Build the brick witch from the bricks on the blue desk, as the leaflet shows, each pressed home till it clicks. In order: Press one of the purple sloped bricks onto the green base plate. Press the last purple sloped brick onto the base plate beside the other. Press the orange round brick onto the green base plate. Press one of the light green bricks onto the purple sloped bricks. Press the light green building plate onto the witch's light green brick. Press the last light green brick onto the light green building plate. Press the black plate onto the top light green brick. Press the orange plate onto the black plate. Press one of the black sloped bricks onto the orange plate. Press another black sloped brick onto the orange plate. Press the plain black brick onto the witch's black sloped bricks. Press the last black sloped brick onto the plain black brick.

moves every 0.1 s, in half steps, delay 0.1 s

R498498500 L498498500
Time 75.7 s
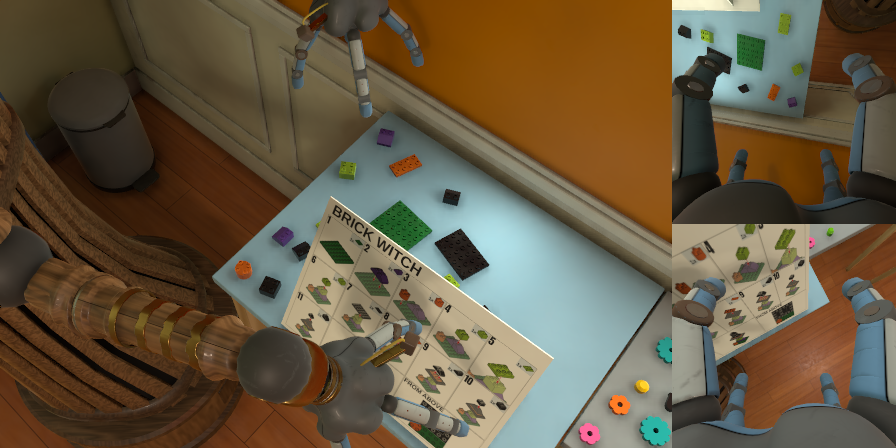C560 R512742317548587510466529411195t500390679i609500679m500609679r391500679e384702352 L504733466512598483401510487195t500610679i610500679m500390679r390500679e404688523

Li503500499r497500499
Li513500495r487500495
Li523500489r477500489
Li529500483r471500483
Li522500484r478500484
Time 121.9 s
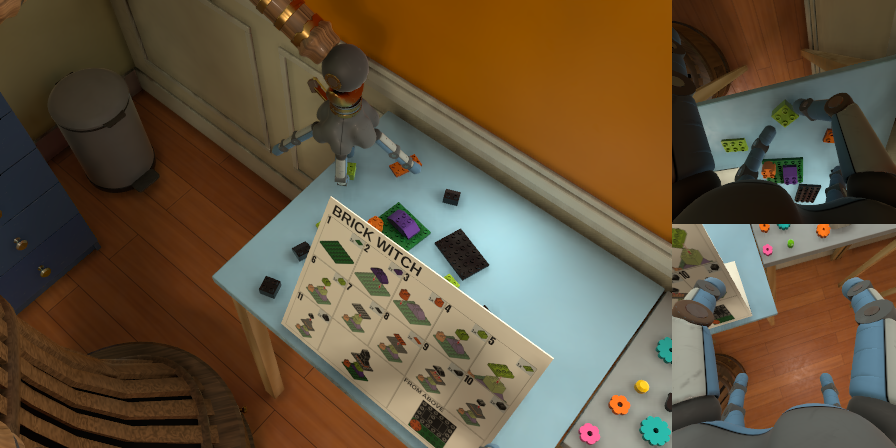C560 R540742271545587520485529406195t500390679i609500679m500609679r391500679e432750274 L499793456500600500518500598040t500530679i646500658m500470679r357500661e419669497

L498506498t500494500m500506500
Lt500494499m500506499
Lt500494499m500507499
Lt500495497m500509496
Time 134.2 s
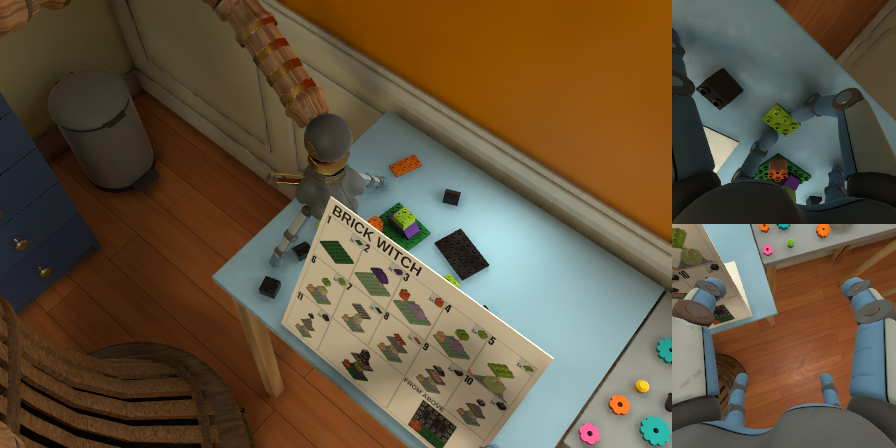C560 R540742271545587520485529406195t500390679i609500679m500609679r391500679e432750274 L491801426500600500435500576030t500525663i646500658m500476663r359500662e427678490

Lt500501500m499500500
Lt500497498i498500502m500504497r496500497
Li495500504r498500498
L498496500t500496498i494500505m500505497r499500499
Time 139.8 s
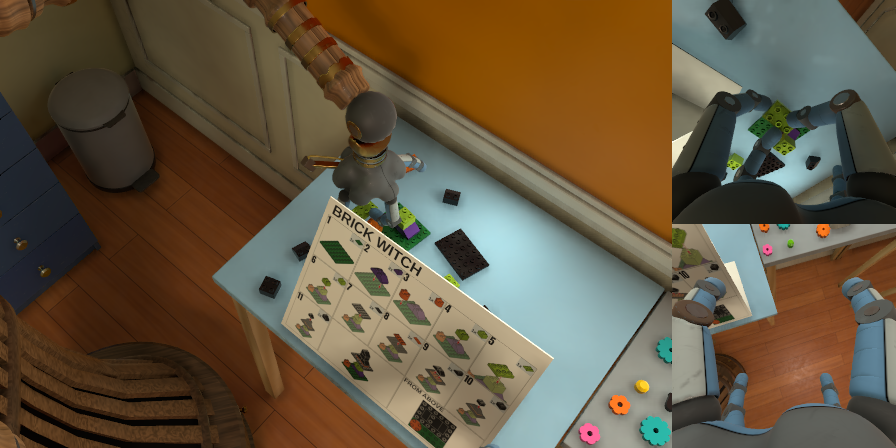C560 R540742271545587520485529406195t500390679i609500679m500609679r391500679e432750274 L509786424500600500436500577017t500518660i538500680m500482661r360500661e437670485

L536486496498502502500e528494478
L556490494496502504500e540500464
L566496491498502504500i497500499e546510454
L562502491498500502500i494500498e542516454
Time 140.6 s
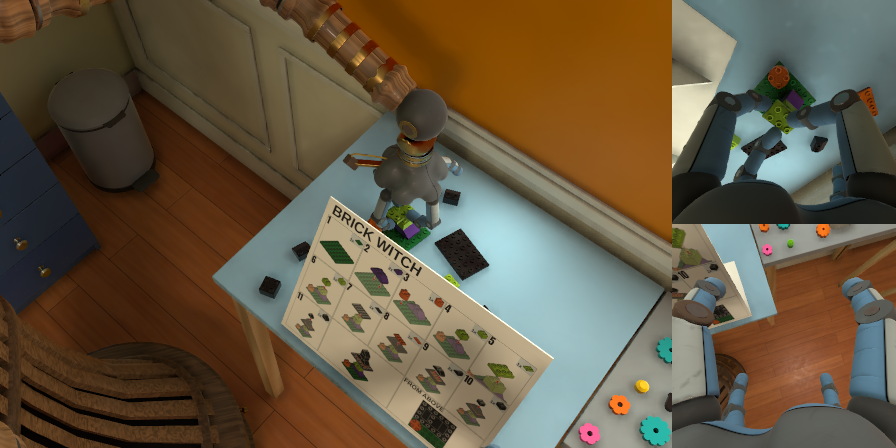C560 R540742271545587520485529406195t500390679i609500679m500609679r391500679e432750274 L527785422497600498437500577017t500519661i537500680m500482661r360500661e447672474

L498498500
Li499500499
L498498500502502500500i499500500
L498498498508502502500t500494496m501509494
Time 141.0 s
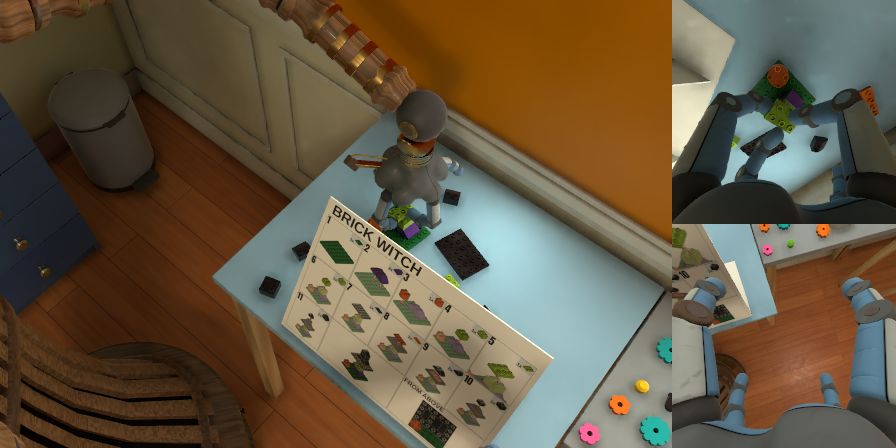C560 R540742271545587520485529406195t500390679i609500679m500609679r391500679e432750274 L527785422497600498437500577017t500522663i535500679m499485659r360500661e447672474

L500500494514504506500i496500499
L502502492522506508500i494500498
L504502490528508508500t500494496i493500498m501508495
L502502490526506506500
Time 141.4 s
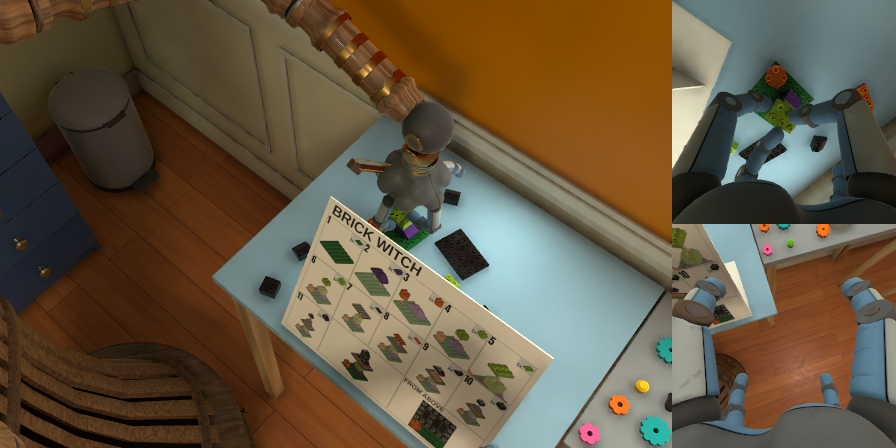C560 R540742271545587519485529406195t500390679i609500679m500609679r391500679e432750274 L527786422494599508439490579017t500522663i536500679m499485658r360500661e452671468

L500500494520504504500
L500498498510504502500
L498498500504502502500e512496482
hold
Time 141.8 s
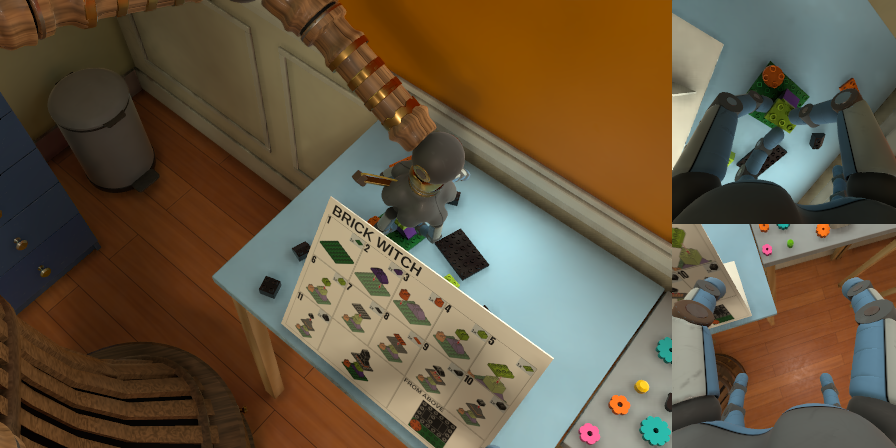C560 R540742271545587520485529406195t500390679i609500679m500609679r391500679e432750274 L527786420491597523443476579017t500522663i535500679m499486658r360500661e459669460

hold
L500504498510498502500
L500508496520498506500
L500508494520498506500
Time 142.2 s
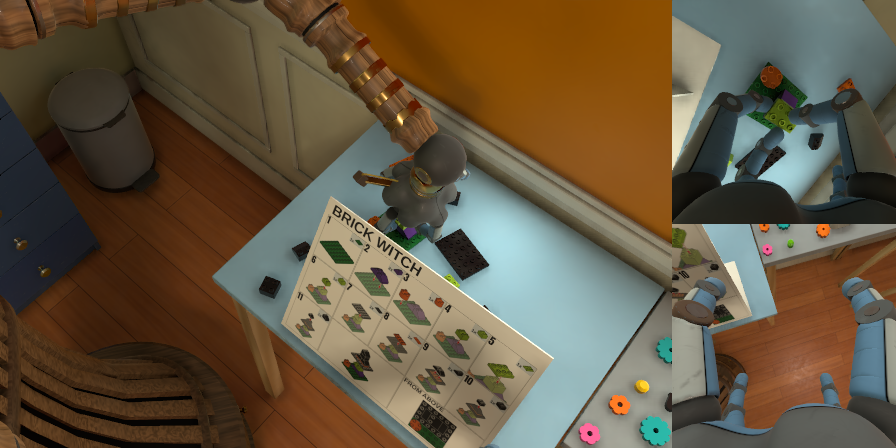C560 R540742271545587520485529406195t500390679i609500679m500609679r391500679e432750274 L527787421489595528443471577017t500522663i535500679m499486658r360500661e462669454

L500504496516498504500
L498502498
L496504502
L498504504502500500500
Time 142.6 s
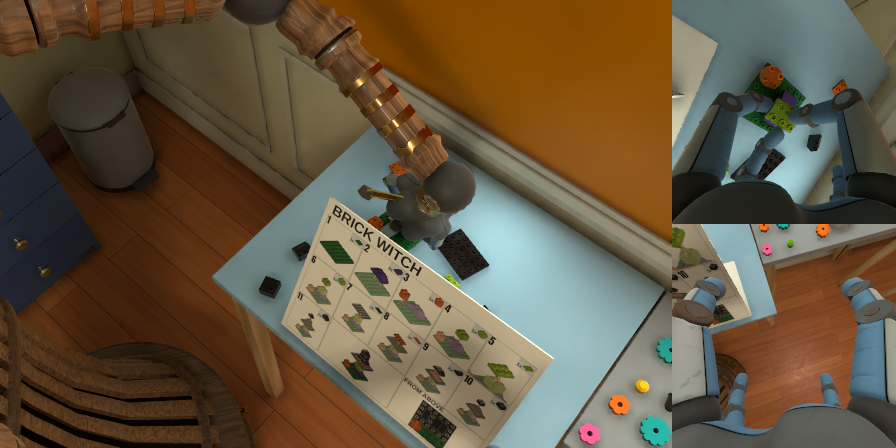C560 R540742271545587520485529406195t500390679i609500679m500609679r391500679e432750274 L528788420486592536443462573017t500522664i535500679m499486658r360500661e465671449

L498506502i500499499
L498508500t500494496
L498510500t500494496
L496512500t500495497i499499499
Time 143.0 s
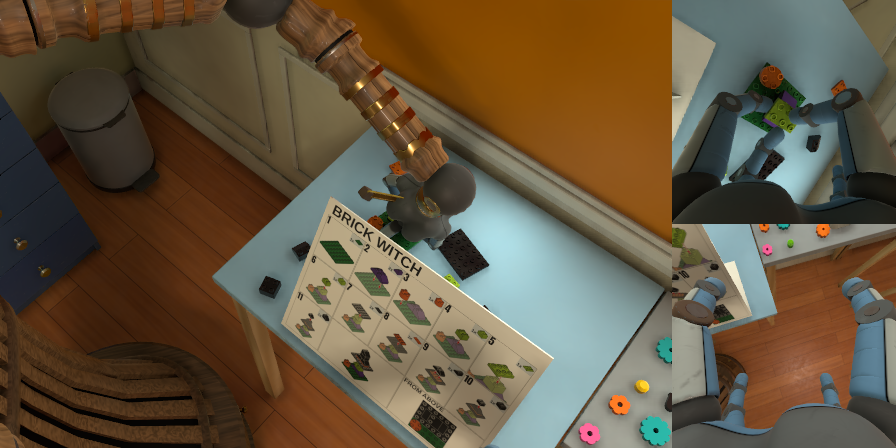C560 R540742271545587520485529406195t500390679i609500679m500609679r391500679e432750274 L528788420486592537443461573017t500523664i536500679m500487658r360500661e465671448

L496512500i498499499m501505497
Li499500500
hold
hold
L496504500
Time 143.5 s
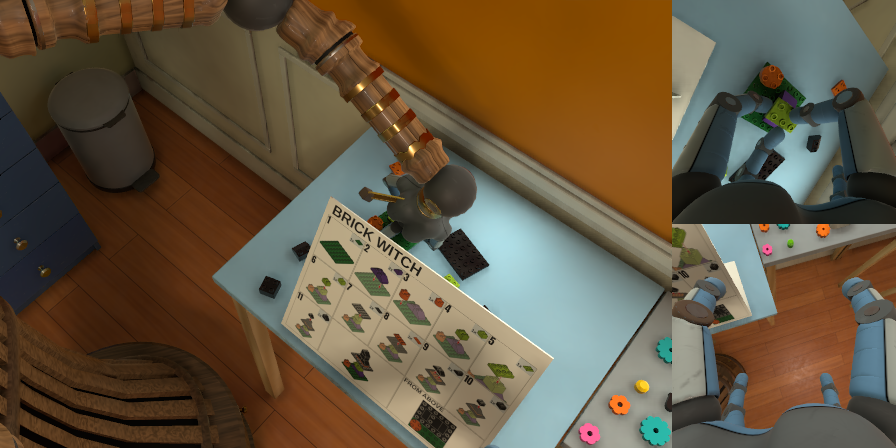C560 R540742271545587520485529406195t500390679i609500679m500609679r391500679e432750274 L528789420485591538443461572017t500524663i535500679m500487657r360500661e465671447

L498498500500502500500
L496498500
Lt500495497
L494500502i499501500
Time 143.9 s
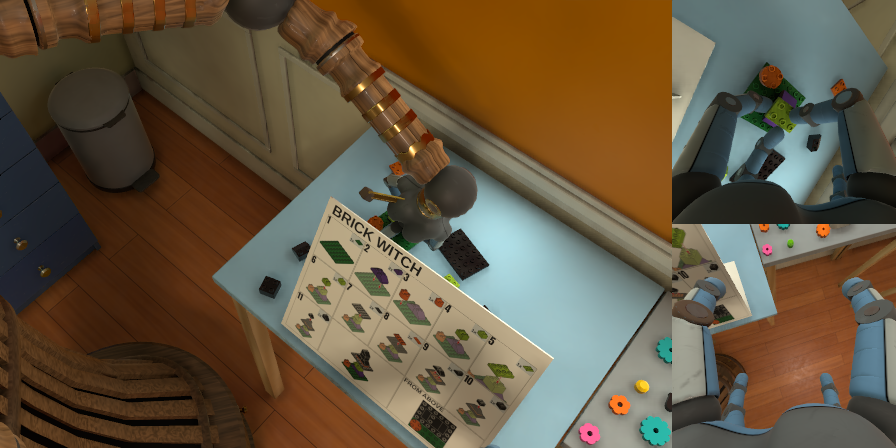C560 R540742271545587520485529406195t500390679i609500679m500609679r391500679e432750274 L528788420485591538444460573017t500523664i535500679m500487657r360500661e465671447

Li498501500
L496502502
L498504500i497501500
hold
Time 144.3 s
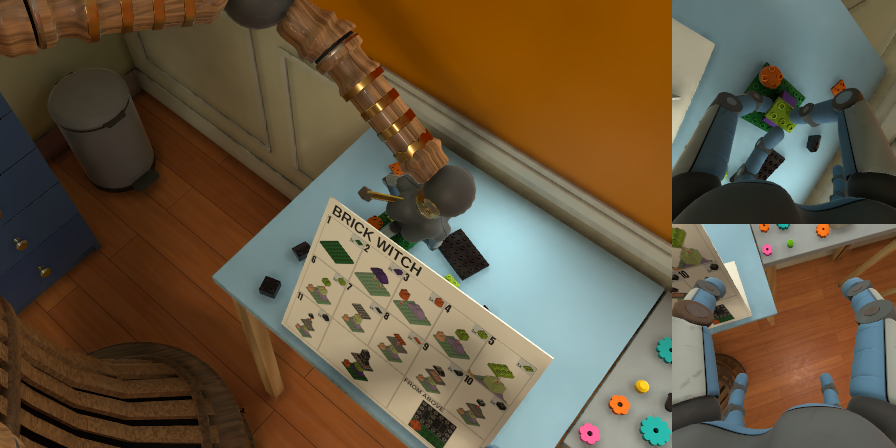C560 R540742271545587520485529406195t500390679i609500679m500609679r391500679e432750274 L528789420485591538444460573016t500523664i535501679m501487657r360500661e465671447

hold
L498498500
L498496500
L496494502500498500500
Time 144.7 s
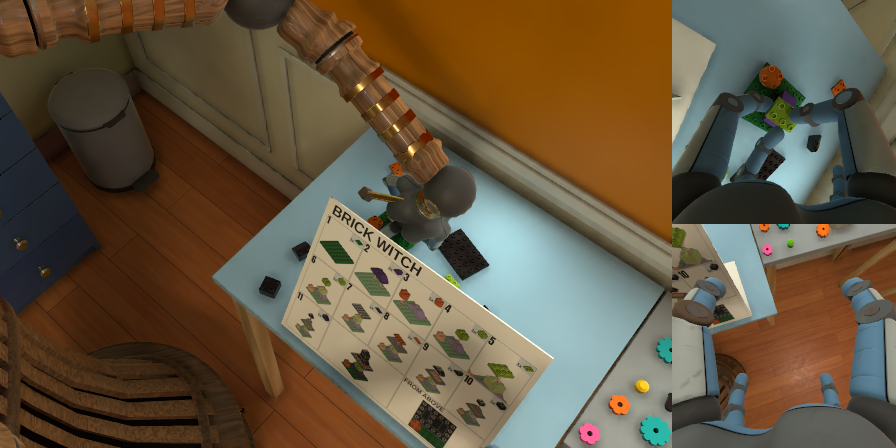C560 R540742271545587520485529406195t500390679i609500679m500609679r391500679e432750274 L528788420485591538444461573016t500524664i535501680m501487657r360500661e465671447

L496494502500496500500e504498494
Le504498492
hold
hold
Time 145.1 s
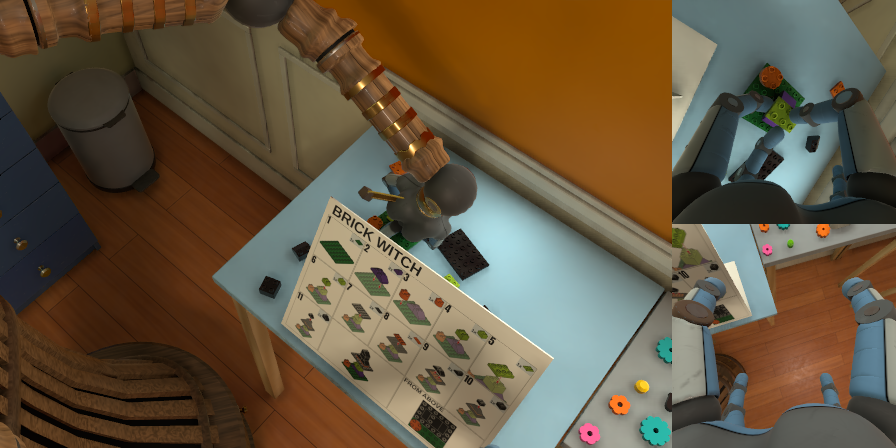C560 R540742271545587520485529406195t500390679i609500679m500609679r391500679e432750274 L527788420485591538443460572016t500524664i535501680m501487657r360500661e465670447

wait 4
L496498502
hold
L498500502
hold
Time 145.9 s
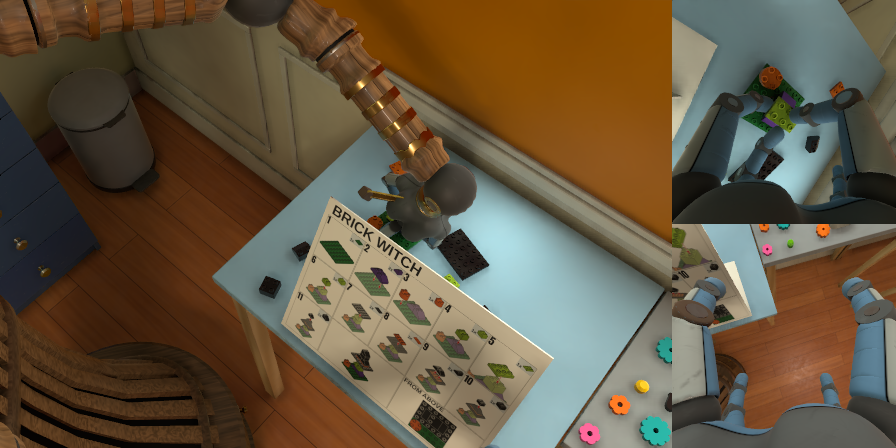C560 R540742271545587520485529406195t500390679i609500679m500609679r391500679e432750274 L527788421485591538443460572016t500524664i535501680m501487657r360500661e465670448

hold
L498498500500496500500
L498500500500494500500
L496502502
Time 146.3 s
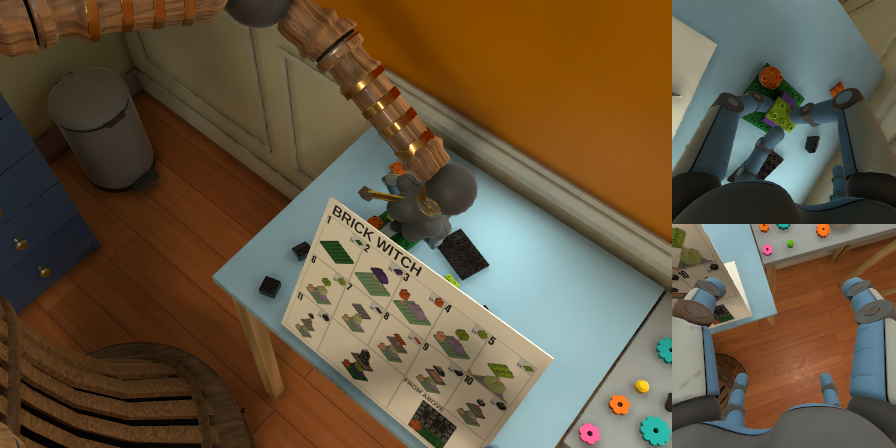C560 R540742271545587520485529406195t500390679i609500679m500609679r391500679e432750274 L527788421484591538441460571016t500524664i535501680m501487657r360500661e465671447

L496502502
L498504502
L498504500
L498506500
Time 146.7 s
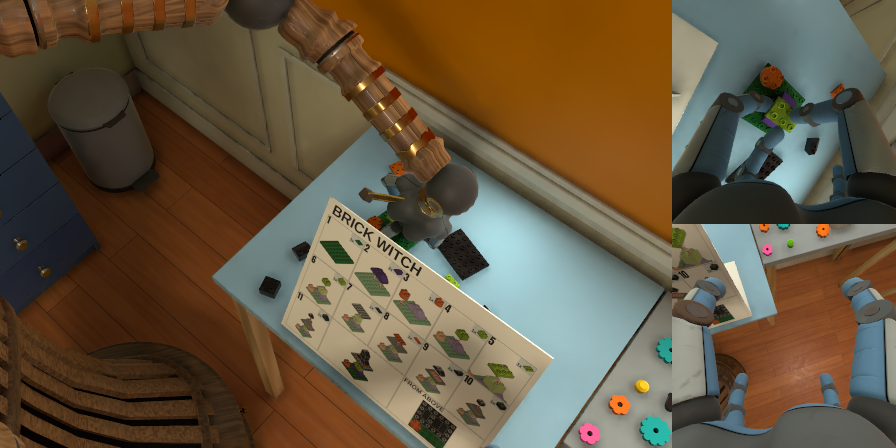C560 R540742271545587520485529406195t500390679i609500679m500609679r391500679e432750274 L527789421483591538441460570016t500524664i535501680m501488657r360500661e465671447

L496510502
L496510502i500499499
L496510502i501499498
Li503498499m500502500
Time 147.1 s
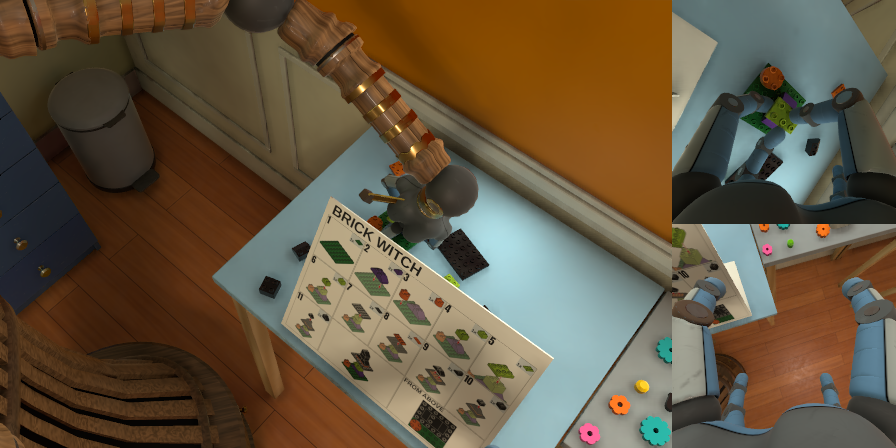C560 R540742271545587520485529406195t500390679i609500679m500609679r391500679e432750274 L527789421483591538441460570015t500524664i534501679m501489655r360500661e465672446

Lt500496497i501499500
L496504502
L496500500i499501500m500501501
hold
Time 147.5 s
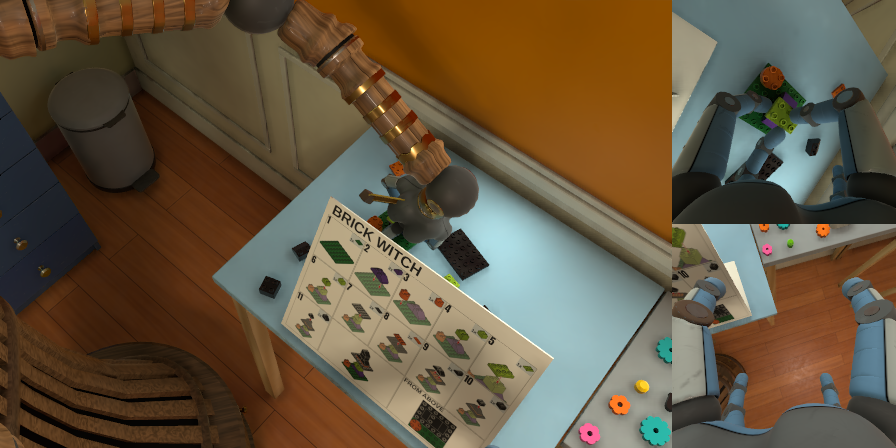C560 R540742271545587520485529406195t500390679i609500679m500609679r391500679e432750274 L527790421483591538441460570015t500524663i536499679m501489655r360500661e465672446

hold
hold
Lt500511502i507500500m500494501
Lt500521510m500491507
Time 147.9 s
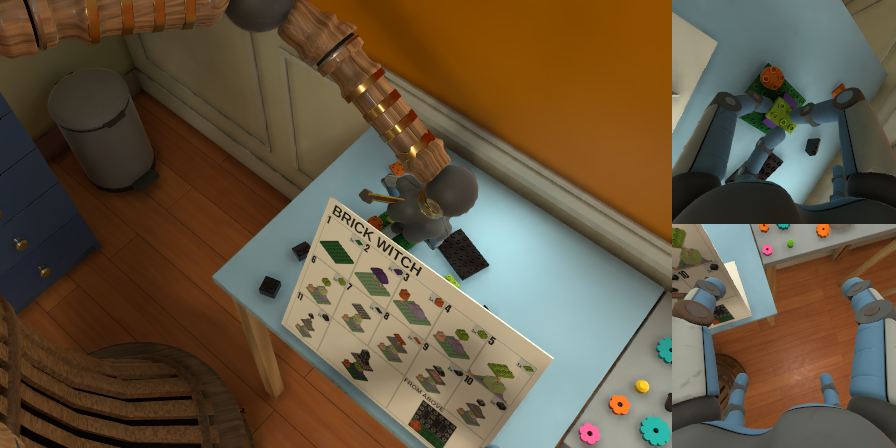C560 R540742271545587520485529406195t500390679i609500679m500609679r391500679e432750274 L527789421484591538441460570017t500525663i537500678m501489655r360500661e465672447

Lt500521510i507500500m499490507
Lt500519507i507500500m499497504
Lt500513506m500505501
Lt500509505
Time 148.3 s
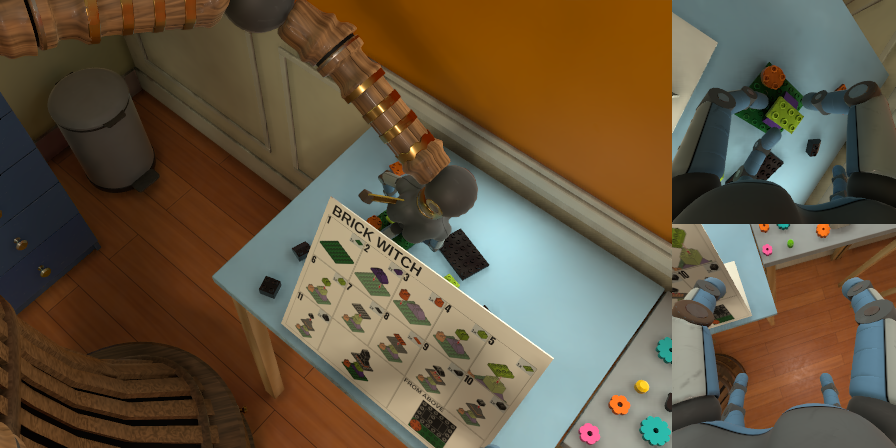C560 R540742271545587520485529406195t500390679i609500679m500609679r391500679e432750274 L527790421483591538441460570049t500550674i545500678m500481662r360500661e465672447

Lm500506500
Lm500504501
Lt500501501
Lm500501502
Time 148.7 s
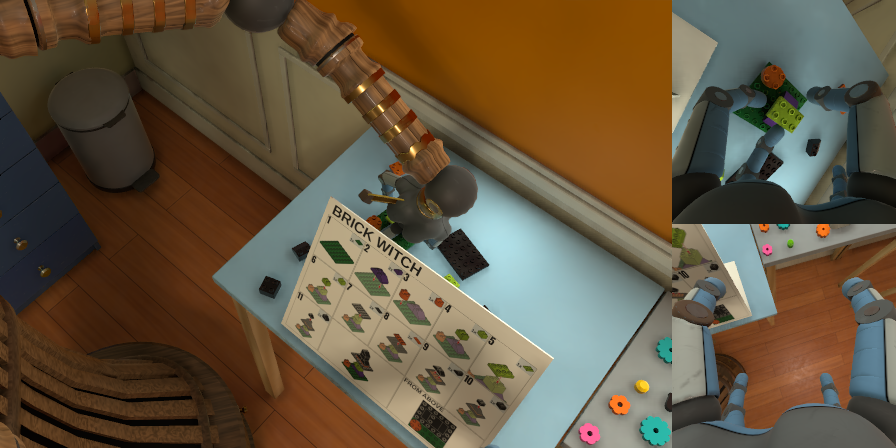C560 R540742271545587520485529406195t500390679i609500679m500609679r391500679e432750274 L527790421484591538441460570049t500556678i547500679m500488663r360500661e465672447

Lm500499503
Lm500499503
L498498500m500498503
L500496498m500498503
L500494494m500498503
L500490494m500498503
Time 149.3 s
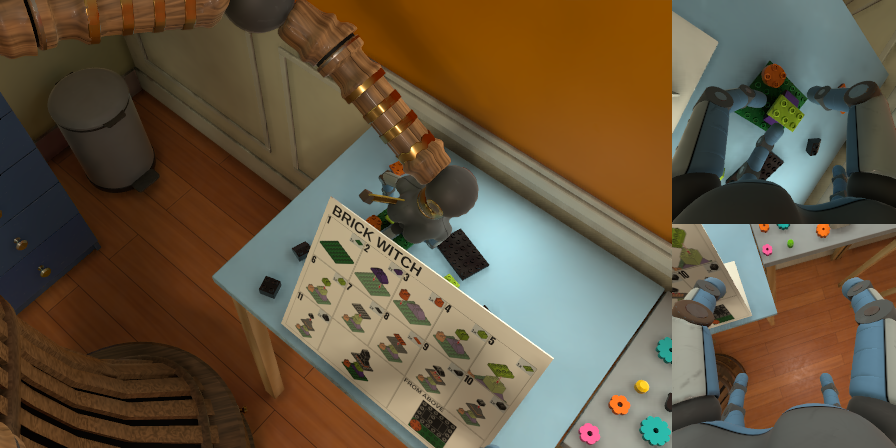C560 R540742271545587520485529406195t500390679i609500679m500609679r391500679e432750274 L527789420484591538441460570052t500557679i547500679m500485668r360500661e465672447

L500484494498500498500m500498503
L502474494488500494500m500498503
L504466492478498490500m500497503e478480550
L508464488464498484500m500497503e467484570
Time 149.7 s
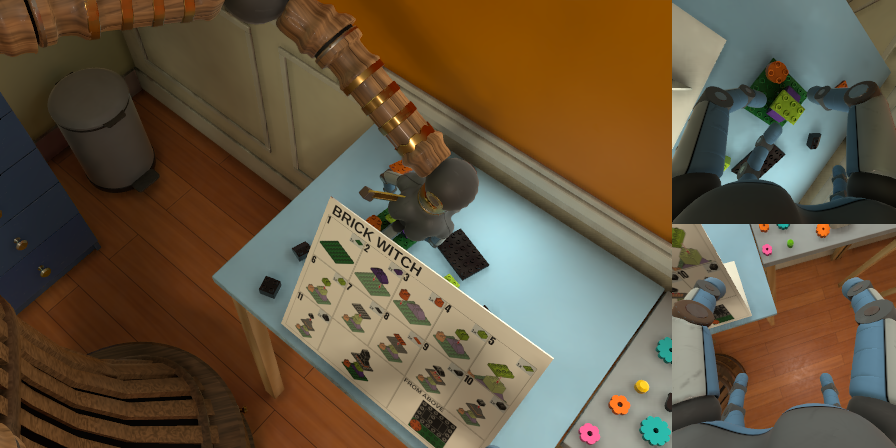C560 R540742271545587520485529406195t500390679i609500679m500609679r391500679e432750274 L528785418486594532440466572055t500557679i547500679m500482672r360500661e464670449

L516466484456498482500m500497503e457494576
L520480482460498482500m500497503
L520496480470498486500m500497503
L514506484482500492500m500497503
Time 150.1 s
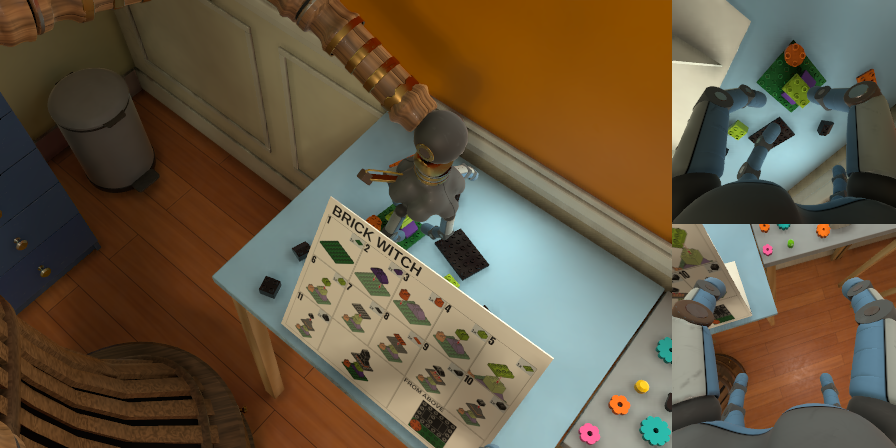C560 R540742271545587520485529406195t500390679i609500679m500609679r391500679e432751274 L533780413499600503436497577059t500557679i547500679m500478677r360500661e455669466

L508508492m500497502
L502512496
L498516498
L496516500
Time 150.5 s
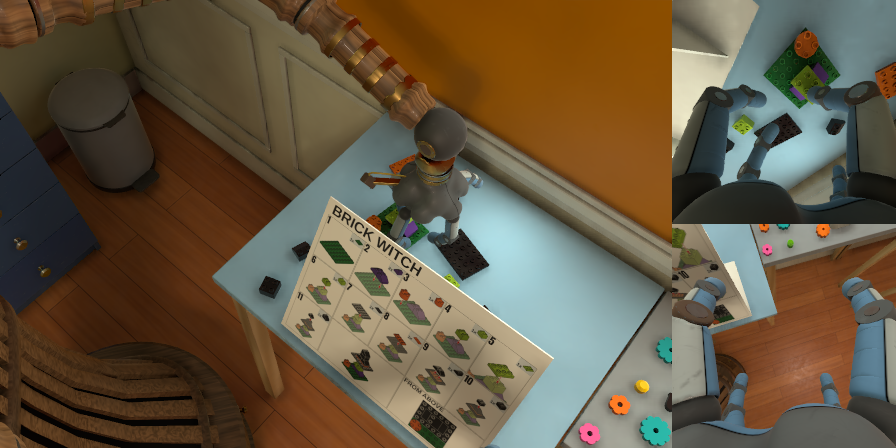C560 R540742271545587520485529406195t500390679i609500679m500609679r391500679e432751274 L534783412500600500436500577062t500557679i547500679m500475678r360500661e454672465

L498514502
L498520500t500502501
L498522500t500503501
L498526500498500498500t500505502
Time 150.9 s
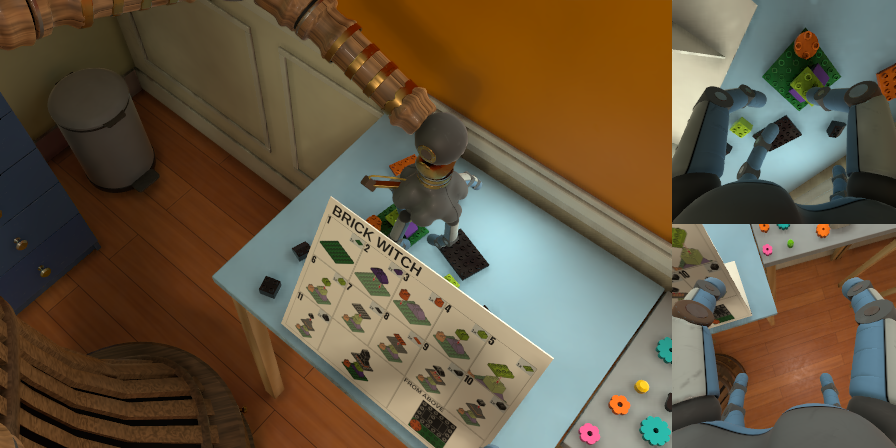C560 R540742271545587520485529406195t500390679i609500679m500609679r391500679e432750274 L535784412499600502436498577060t500555678i547500679m500475678r360500661e455673464

L496530500
Lt500504502
L496524502
L496508502
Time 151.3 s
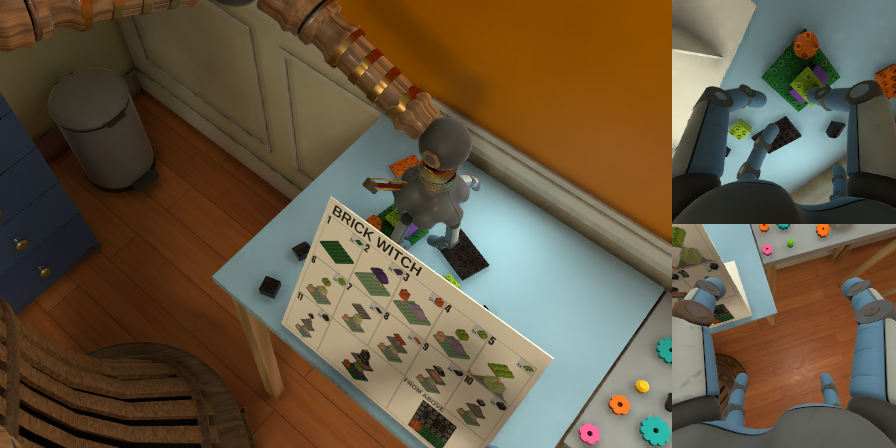C560 R540742271545587520485529406195t500390679i609500679m500609679r391500679e432750274 L535785412497600504436495577061t500556677i547500679m500475678r360500661e457673462

L496490502e484494524
L494480502
L494474502
hold
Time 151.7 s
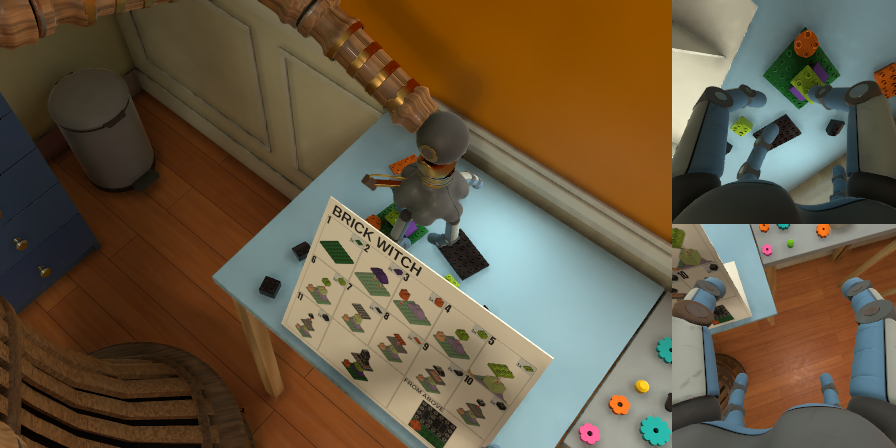C560 R540742271545587520485529406195t500390679i609500679m500609679r391500679e432751274 L535783412499600501436499577064t500559679i547500679m500475678r360500661e455671464

L498492500
hold
hold
hold
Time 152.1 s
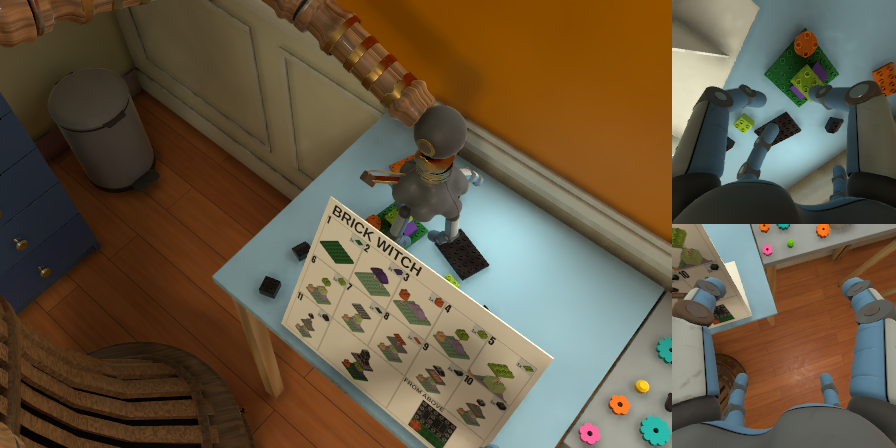C560 R540742271545587520485529406195t500390679i609500679m500609679r391500679e432751274 L534781412500600500436500577064t500559679i547500679m500475678r360500661e454670466

hold
L496492500
L496484500
L498472500
L500462502500494500500
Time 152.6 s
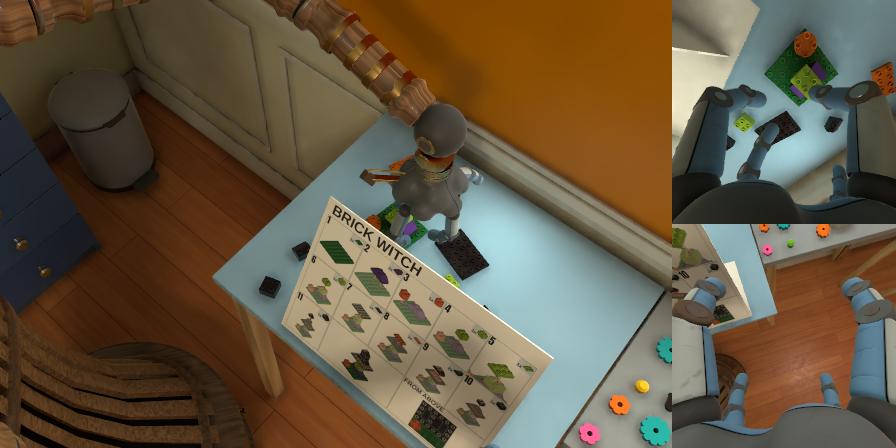C560 R540742271545587520485529406195t500390679i609500679m500609679r391500679e432751274 L534779412500600500436500577064t500559679i547500679m500475678r360500661e454670467

L508458512500470500500e500480504
L514458524500444500500e500482504
L518460530500424500500e500490502
L518468530500420500500e504492498
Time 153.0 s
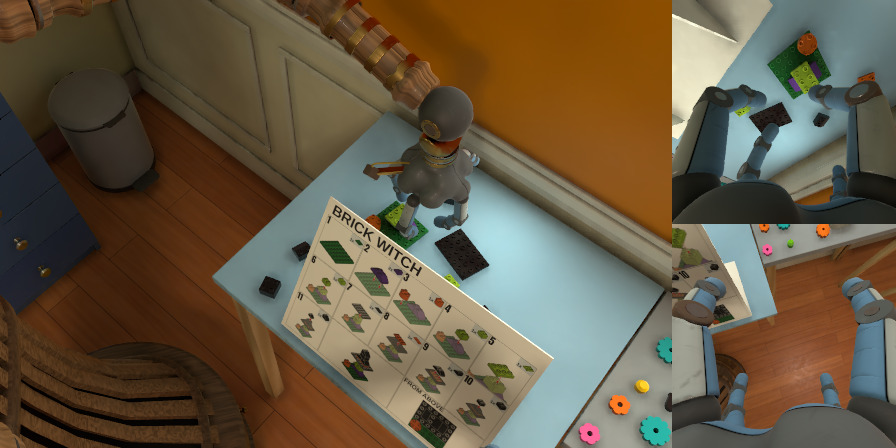C560 R540742271545587520485529406195t500390679i609500679m500609679r391500679e432750274 L537770415500600500416500554064t500559679i547500679m500475678r360500661e453665469

L516484524500442500500e502498496
L510502516500472500500e504508492
L504512508500490500500
L500512502
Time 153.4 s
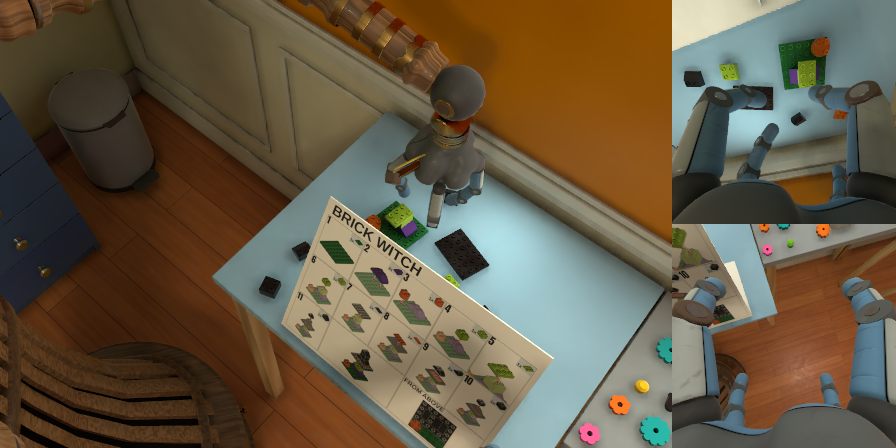C560 R540742271545587520485529406195t500390679i609500679m500609679r391500679e432750274 L540768420500600500402500521064t500559679i547500679m500475678r360500661e454665469

L498506500
hold
hold
hold
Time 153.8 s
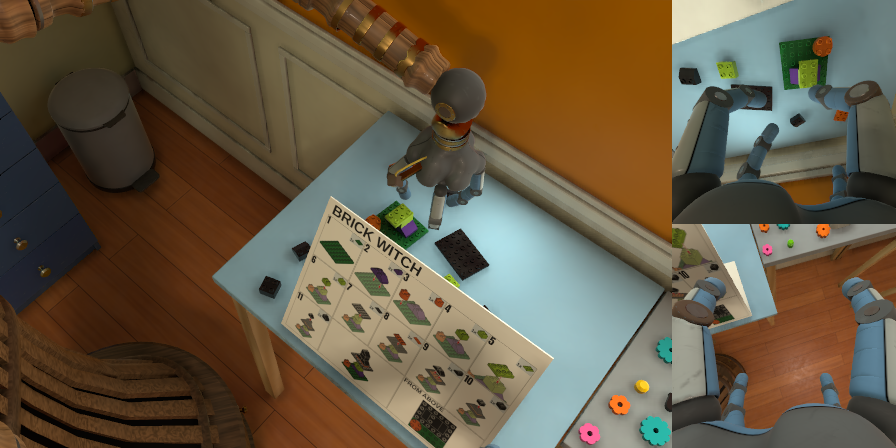C560 R540742271545587520485529406195t500390679i609500679m500609679r391500679e432750274 L540769420500600500402500520064t500559679i547500679m500475678r360500661e454665468

L496490500t500491498i541500505m500496492r498500499
L498484500502500500500t500478487i596500482m500491484
L502488504516492496500t500477485i587500478r498500500
L504500506534482494500t500486489i551500476
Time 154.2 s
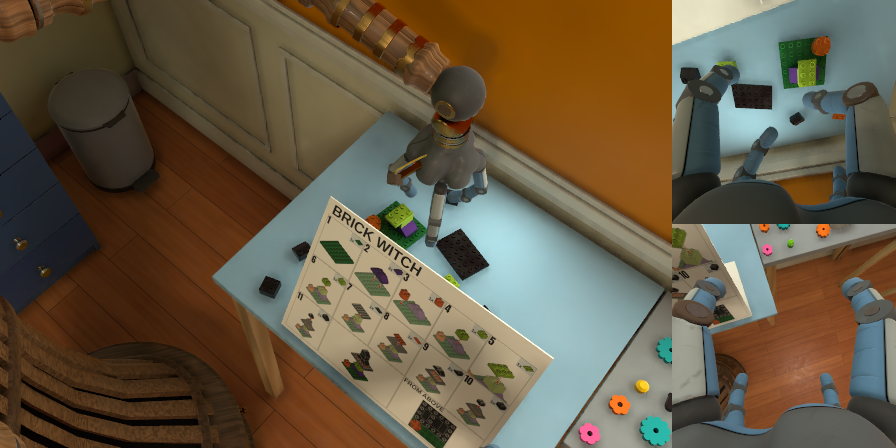C560 R540742271545587520485529406195t500390679i609500679m500609679r391500679e432750274 L541768421501600505402500518049t500539668i628500671m500470664r357500659e455663468

L506524504556474496500t500493494i518500487r498500499e557508411
L508542500566468495500t500498498r498500498e561558379
L506538498546478496500t500499498e539564406
L500524500520492498500t500500501
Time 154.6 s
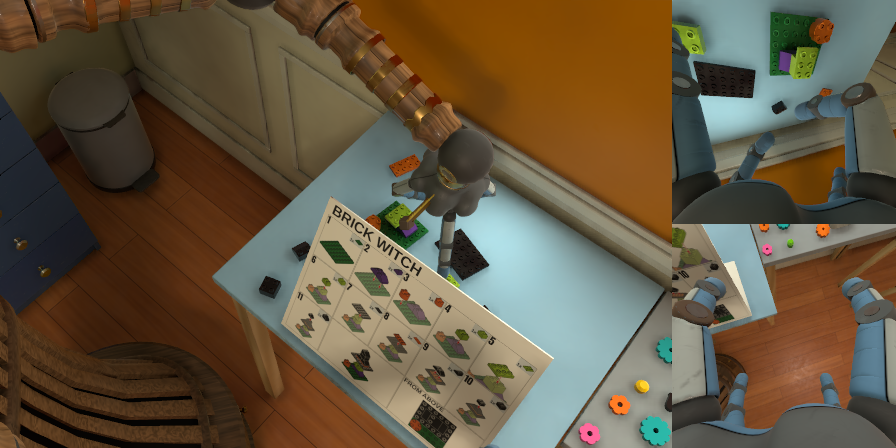C560 R540742271545587520485529406195t500390679i609500679m500609679r391500679e432750274 L543774422499591542400500499047t500533663i645500659m500466663r355500658e464670450

Lt500501501i502500498
L494502502i502500498
Lt500500499
Lt500500499
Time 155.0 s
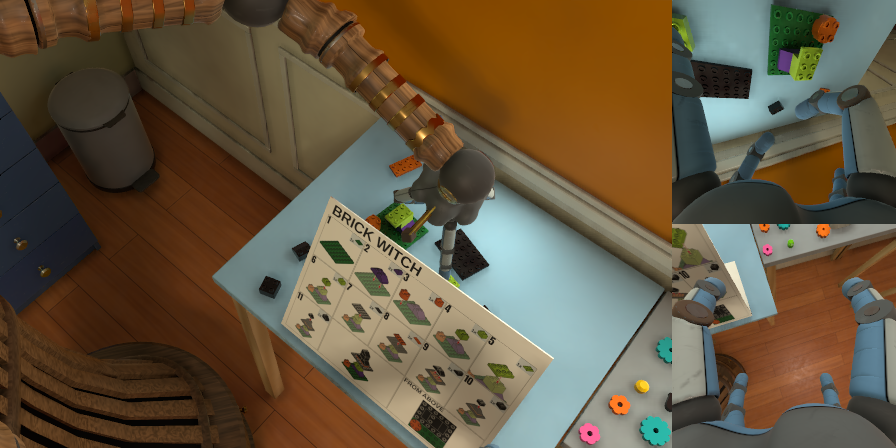C560 R540742271545587520485529406195t500390679i609500679m500609679r391500679e432750274 L542775423499590544400500498048t500534664i644500659m500466663r354500657e464671449

hold
hold
L498512500
L498526500
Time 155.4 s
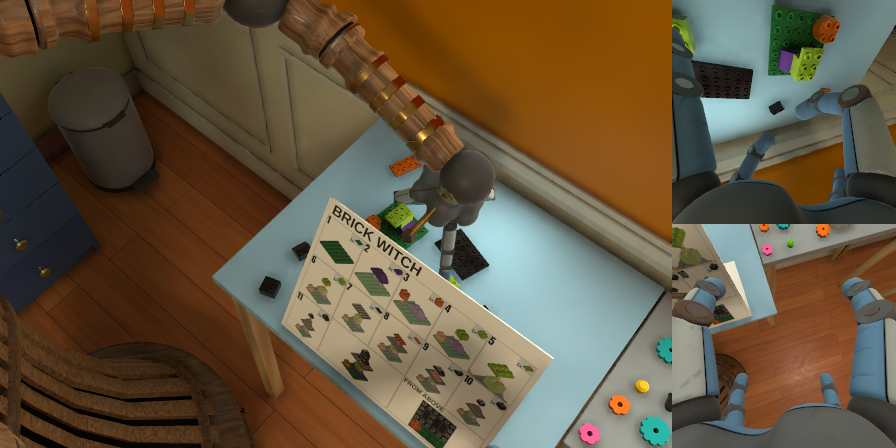C560 R540742271545587520485529406195t500390679i609500679m500609679r391500679e432750274 L542777423499590544400500498048t500534663i644500659m500466663r354500657e464672448

L498526500
L500518500
L510508498i502500498
L524502494i502500498
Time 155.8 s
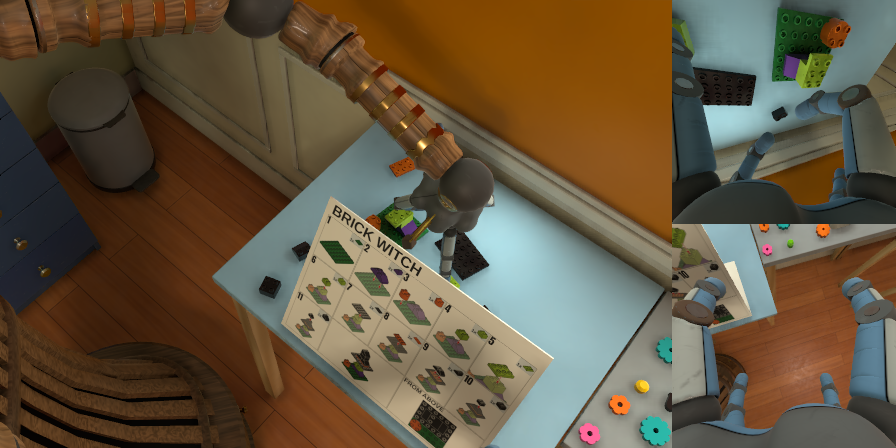C560 R540742271545587520485529406195t500390679i609500679m500609679r391500679e432750274 L543781422499590543400500498048t500534663i644500659m500466663r354500657e465675446

L544502488i502500498
L560500483i503500497e529508416
L552500486i503499497
L534498492i503499497
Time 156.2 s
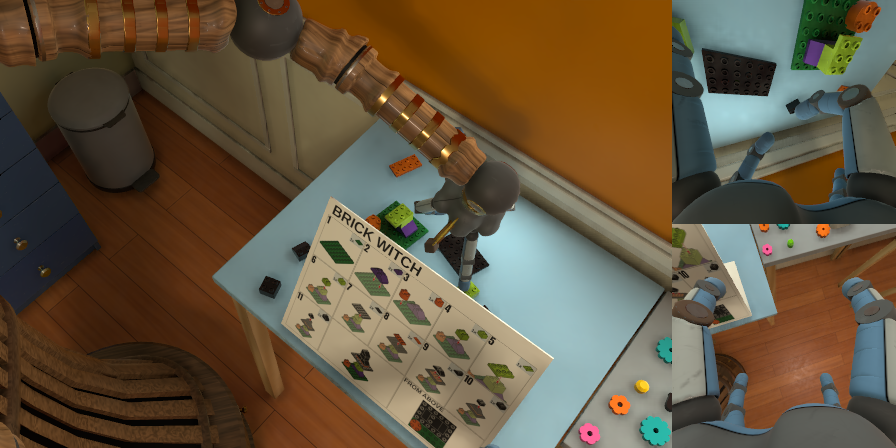C560 R540742271545587520485529406195t500390679i609500679m500609679r391500679e432750274 L554781420499591543400499498048t500534663i645501659m500466663r354500657e468676436

L514492498i503499496
L500484500i504499496
L496476502i505500495
L498470498i504500496
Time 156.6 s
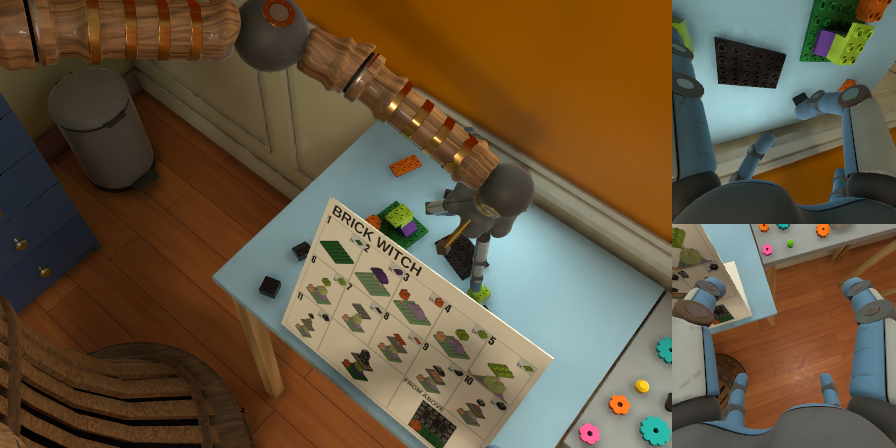C560 R540742271545587520485529406195t500390679i609500679m500609679r391500679e432750274 L557778419499590544400500498048t500534663i645499658m500466663r354500657e470675432

L502466478496494500500i503500498
L504472454488486500500
L505500428476468496500i500500499e508514452
L505530412464450492500e506530446
